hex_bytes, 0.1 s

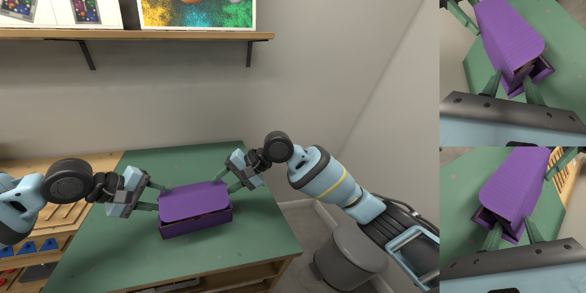R 5 365 325, -69 73 2, -69 -66 32, 47. L -166 367 280, 61 72 34, -45 67 -60, 46. Base. Head -12 34. Camera 485, 0 56 83, 100 0 0

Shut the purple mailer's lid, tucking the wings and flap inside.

81379E80B8DA8607613718378277398137D878B94B800800800800800
